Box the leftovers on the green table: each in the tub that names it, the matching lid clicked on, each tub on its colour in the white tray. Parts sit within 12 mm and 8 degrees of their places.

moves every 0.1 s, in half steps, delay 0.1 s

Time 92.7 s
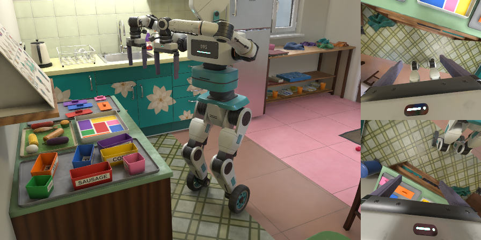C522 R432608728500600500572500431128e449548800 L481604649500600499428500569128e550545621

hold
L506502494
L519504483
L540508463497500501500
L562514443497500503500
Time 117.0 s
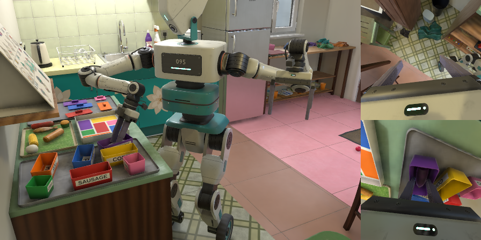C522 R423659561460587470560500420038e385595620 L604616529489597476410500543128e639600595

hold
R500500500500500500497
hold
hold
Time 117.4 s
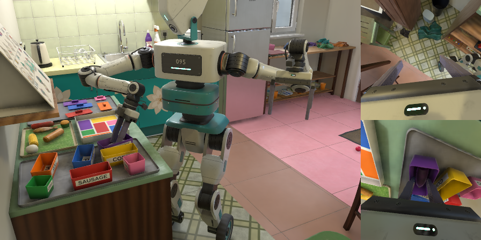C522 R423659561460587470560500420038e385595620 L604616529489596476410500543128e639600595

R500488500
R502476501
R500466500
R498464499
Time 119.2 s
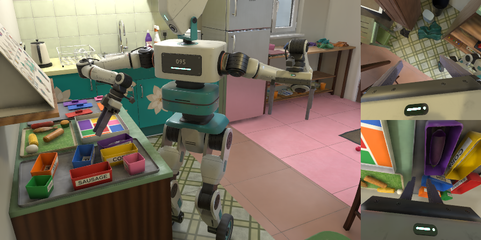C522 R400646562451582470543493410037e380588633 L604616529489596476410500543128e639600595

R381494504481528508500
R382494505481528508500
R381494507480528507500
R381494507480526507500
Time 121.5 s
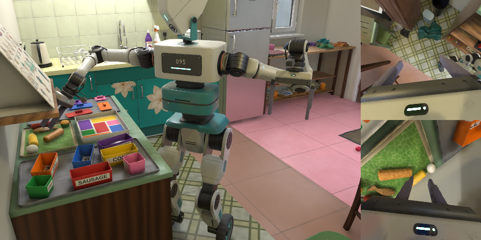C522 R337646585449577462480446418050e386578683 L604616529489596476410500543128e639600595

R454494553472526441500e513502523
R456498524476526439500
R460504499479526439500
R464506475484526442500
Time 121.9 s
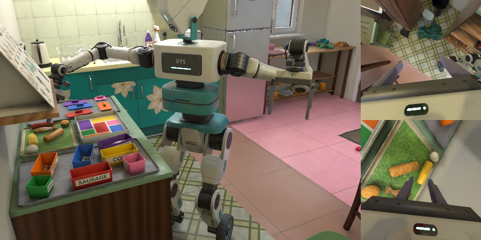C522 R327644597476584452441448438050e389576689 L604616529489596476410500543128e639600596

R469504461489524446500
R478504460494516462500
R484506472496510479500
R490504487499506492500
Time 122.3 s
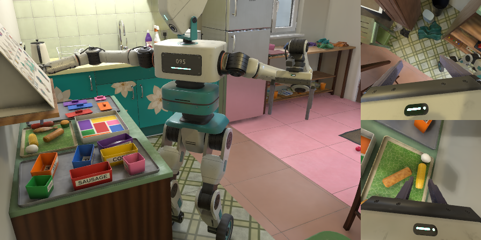C522 R321645590501584446416471454050e381580671 L604616529489597476410500543128e639600596

hold
hold
hold
hold
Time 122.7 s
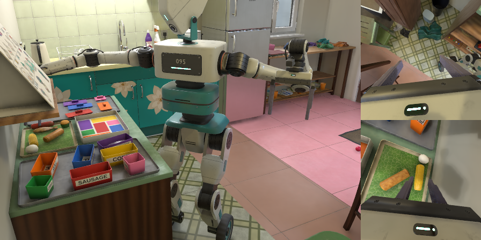C522 R320646589503584445414474456050e380581667 L604616529489596476410500543128e639600596

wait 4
R499502502
hold
hold
hold
R501512496
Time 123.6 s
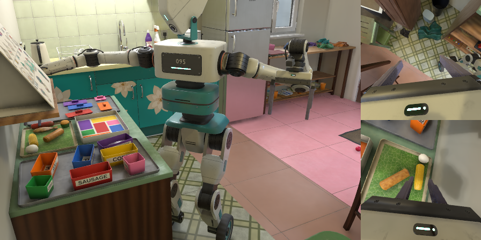C522 R319646589503584445414474456050e380581667 L604616529489597476410500543128e639600596

R503528492500498500500
R503538490
R503540487500498500500
R502546478
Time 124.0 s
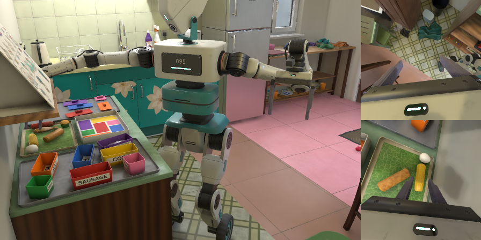C522 R320651587503584445415474455050e380583665 L604616529489597476410500543128e639600596

R502550468500500500497
R502540474500500500496
R502526484
hold
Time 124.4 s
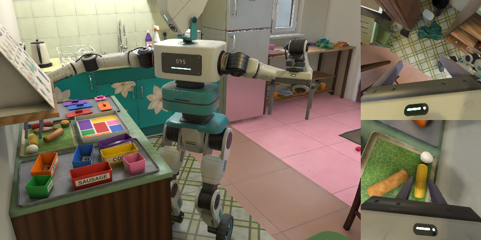C522 R321661582504584445415474454050e379586659 L604616529489597476410500543128e639600596

R498502499500500500497
hold
R501500498500500500497
hold
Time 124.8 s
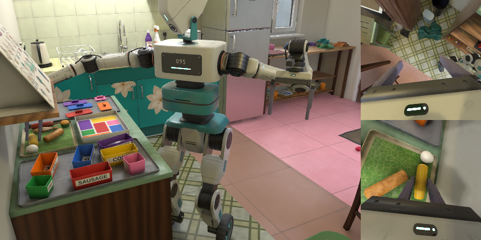C522 R320662581504584445415474454043e379587658 L604616529489596476410500543128e639600596

R500500500500500500497
hold
R500500500500500500497
hold
R500498500
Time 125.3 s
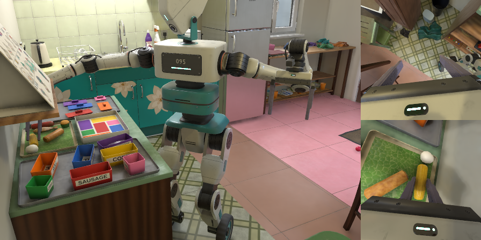C522 R321662581504584445415474455036e379587658 L604616529489596476410500543128e639600596

R500484500
R500466503
R507446513
R520434530500502500500
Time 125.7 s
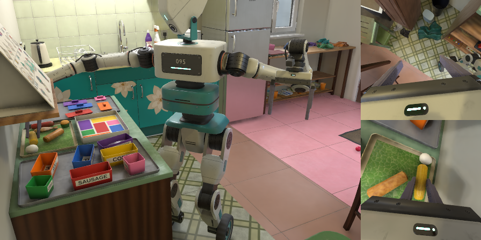C522 R321658582504584445415474455036e379586659 L604616529489597476410500543128e639600596

R540440553498510499500
R558456572497518498500
R576468571497528498500
R589476558495536496500e567466620
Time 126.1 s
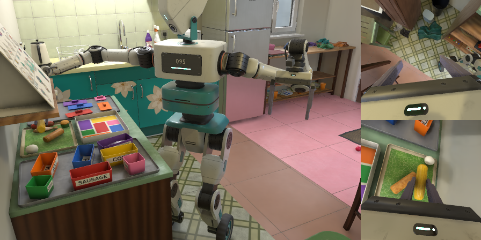C522 R330646594498583444410474464036e384579679 L604616529489597476410500543128e639600595

R597484532494540495500e567470597
R598490505493544492500e551472562
R591496477495542491500e526474528
R578498454495540491500e500486497
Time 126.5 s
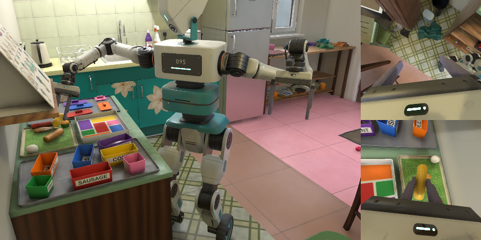C522 R350643599482581444403475495036e397571700 L604616529489596476410500543128e639600595

R571500441495538491500e480502477
R568500431496538492500e461520455
R569500424496540492500e449532432
R574498421495542491500
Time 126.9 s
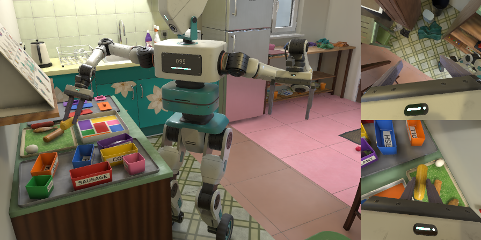C522 R366643586471581449405481524036e394572696 L604616529489596476410500543128e639600595

R583496425495544491500
R588492429493546492500
R593494435495546491500e459546340
R598496439496544489500
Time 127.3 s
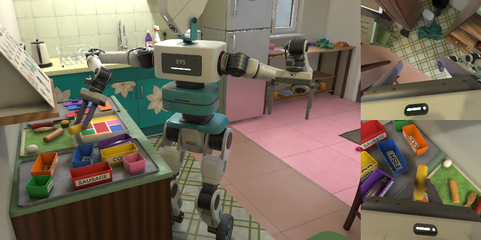C522 R385642570460581457417488554036e381582671 L604616529489597476410500543128e639600595

R601496441497544488500
R603500445497544488500
R604500447497544488500e545520327
R602502450499538489500e552484348
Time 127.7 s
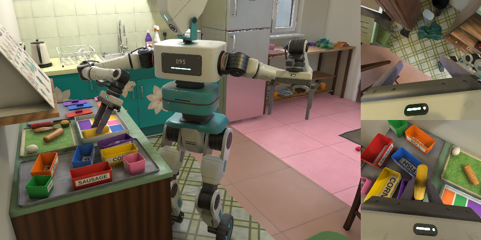C522 R407642557455584469439496579036e381591633 L604616529489597476410500543128e639600595

R595502452499532489500e559464371
R571502464498522493500e550462409
R546500477498512496500e529464449
R523500490e516480477
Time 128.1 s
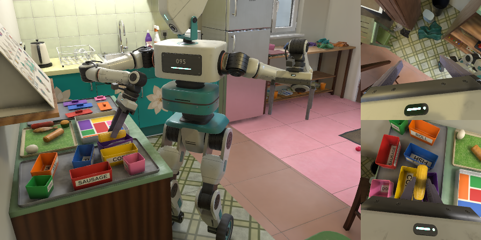C522 R424642548454586479457499590036e392586605 L604616529489597476410500543128e639600596

R508500496e505496494
Re499500502
hold
hold
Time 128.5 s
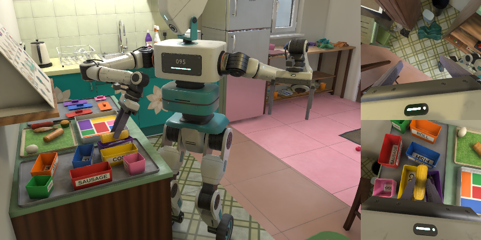C522 R426642547454586479458500591036e394583602 L604616529489597476410500543128e639600595

hold
hold
R506504489e509488489
R514512475e520474475
R522522462e527472465
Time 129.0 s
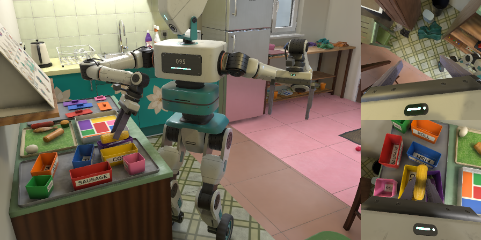C522 R427643546455587479458500591036e394582602 L604616529489596476410500543128e639600595

R524532456e535488461
R517538465
R509544482
R505544494500500500500
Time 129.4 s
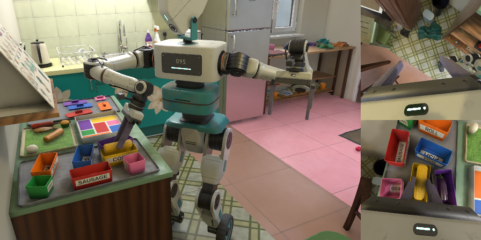C522 R431650538454587479458500591036e400580594 L604616529489597476410500543128e639600595

R503540500
R500530500
R499522502498500499503
hold
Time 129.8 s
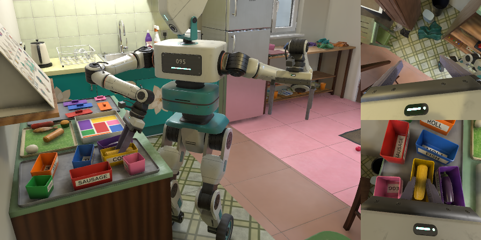C522 R432658537454587479458500591036e402584593 L604616529489597476410500543128e639600596

R500502500500500500500
hold
hold
hold
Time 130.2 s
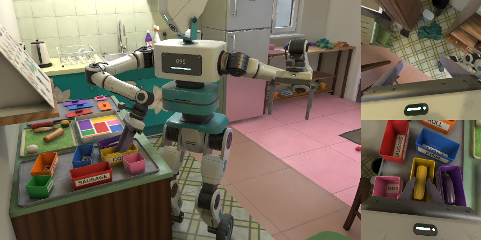C522 R431659537454587479458500591039e402585594 L604616529489597476410500543128e639600596

hold
hold
R500484500
R499464502
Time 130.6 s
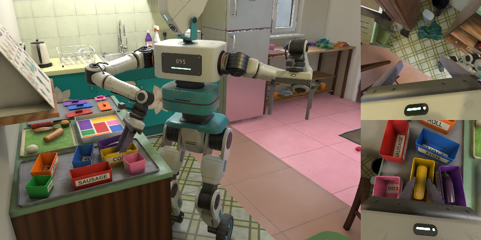C522 R431659537455587479458500591039e402585594 L604616529489597476410500543128e639600596

R495446506
R485442516
R460456545502500497500
R433476577505500494514e431478586 Le500502500
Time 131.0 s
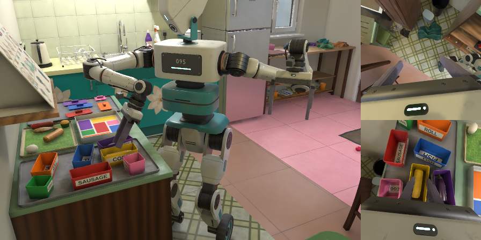C522 R429648540455587479458500591039e399580596 L604616529489597476410500543128e639600596

R419492592503500492500e428484609
R417500595502500494500
R417504595504500495500
R415504596504502495500
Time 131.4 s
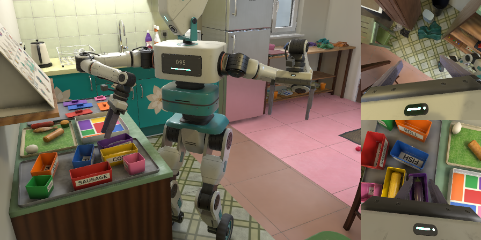C522 R412646560460589480457501590053e384577619 L604616529489597476410500543128e639601595

R415506596505502494500
R417504598505500494500
R417504598504500495500
R417504598504500495500
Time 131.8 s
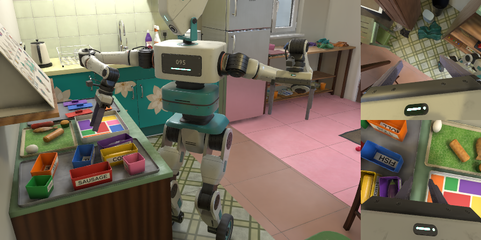C522 R394647581464592482457500590053e378579652 L604616529489596476410500543128e639600595

R415504596505502494500
R414506595505502494500
R410504590504500495500
R404502582504500495500
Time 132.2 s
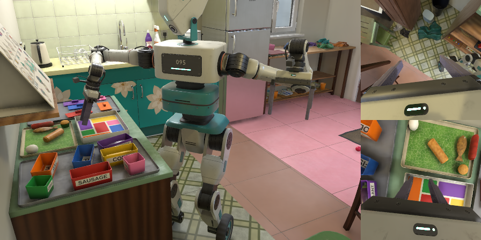C522 R375648602468594485458500591053e386580684 L604616529489596476410500543128e639600595

R397502572504500495500e537506554 Le499500502
R390502561504500495500e521508529
R383500546504500495500e502504501
R382500535504500495500
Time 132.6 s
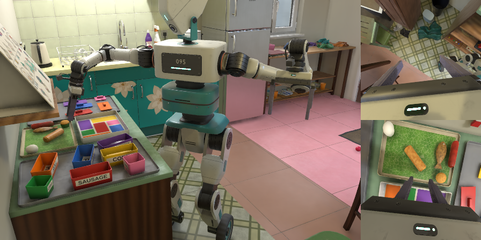C522 R352648617473595487458500591053e394580697 L604616529489597476410500543128e639600595

R385502525504498495500
R396504523502498497500
R425504515501500498500
R454504507
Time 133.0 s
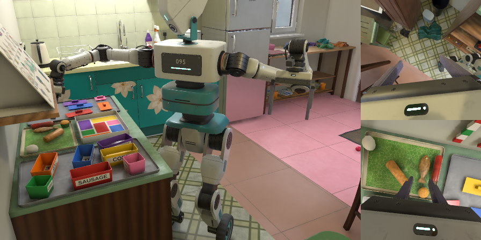C522 R328649623477597488457501590053e390580691 L604616529489597476410500543128e639600595

R479502501
hold
hold
hold
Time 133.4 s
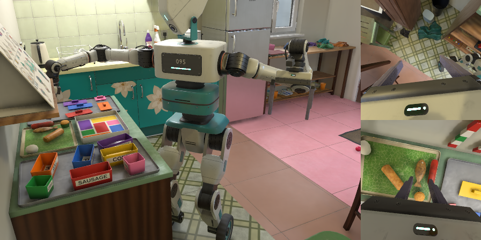C522 R324649623477597489457500590053e389579688 L604616529489596476410500543128e639600595

hold
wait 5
R501500498
hold
hold
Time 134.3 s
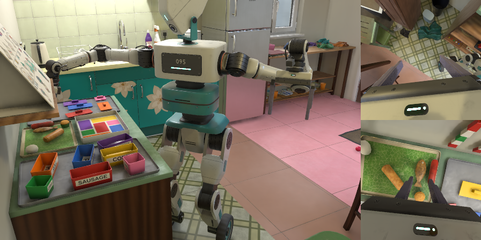C522 R324649623477597489457500590053e389579688 L604616529489597476410500543128e639600595

hold
R501512498500502500500
R504526495500504500500
R505536494500504500500
R502542494500504500500
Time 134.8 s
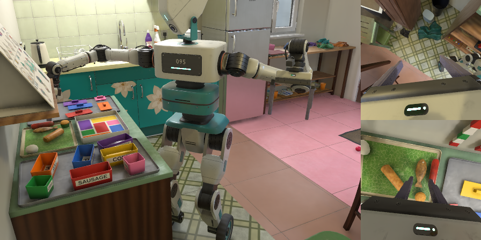C522 R325652623477597489459500591053e388579688 L604616529489597476410500543128e639600595

R495548494500504500500
R489552494500502500497
R491540495500500500496
R494524498
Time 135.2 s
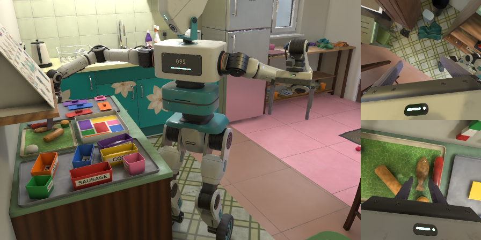C522 R324662621476597490461500592053e387579684 L604616529489597476410500543128e639600595

R498508499500500500497
R500502500
R500500500500500500497
hold
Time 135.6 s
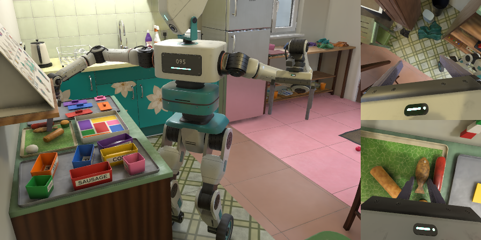C522 R323666621477597490461500592046e386580683 L604616529489597476410500543128e639600595

R500500500500500500497
hold
R500500500500500500497
hold
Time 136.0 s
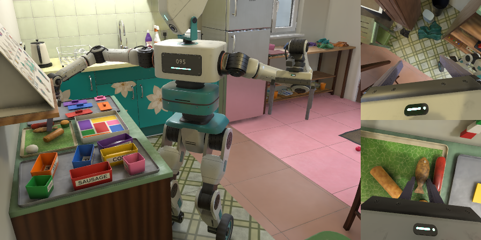C522 R323666621477597490461500592040e386580683 L604616529489597476410500543128e639600595

hold
R500500500500500500497
hold
hold
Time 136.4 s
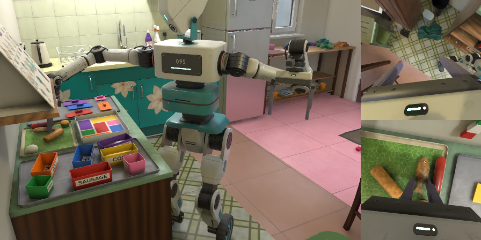C522 R323666621477597490461500592036e386580683 L604616529489597476410500543128e639600595

R500500500500500500497
hold
hold
hold
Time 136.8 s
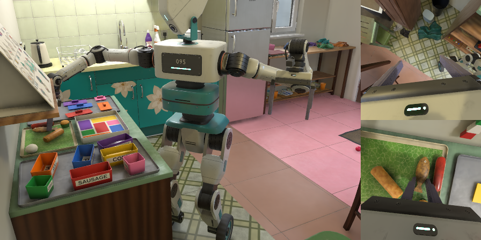C522 R323665621476597490461500592034e386579683 L604616529489596476410500543128e639600595

hold
hold
R500500500
hold
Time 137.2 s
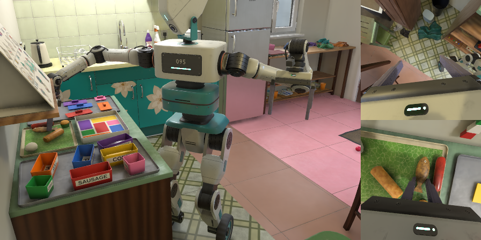C522 R323665621476597490461500592034e386580683 L604616529489596476410500543128e639600595

hold
hold
hold
hold
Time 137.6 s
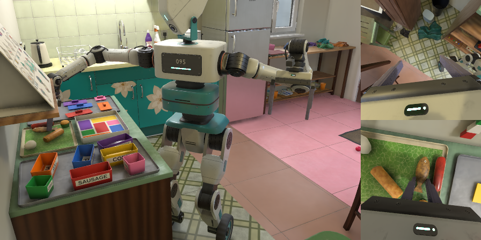C522 R323665621477597490461500592034e386580683 L604616529489597476410500543128e639600595

R500484500
R500464500
R507438501
R510436500500498500500
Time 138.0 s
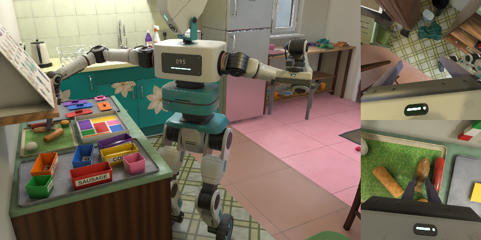C522 R323662621477597490461500592032e386579684 L604616529489597476410500543128e639600595

R507464501
hold
hold
R500500500
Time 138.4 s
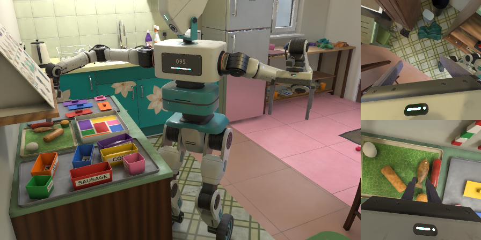C522 R325653621477597490460500592032e387579686 L604616529489597476410500543128e639600595

hold
hold
hold
hold
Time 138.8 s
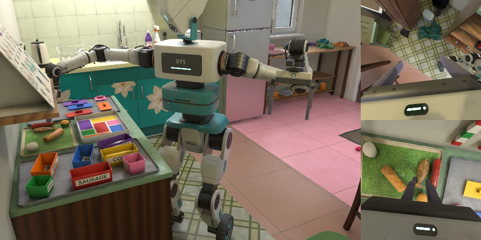C522 R325653621477597490460500592032e387579686 L604616529489597476410500543128e639600595

R500496500501504498520
R500492500502510494500
R501490498503514492500
R500490500505516491500
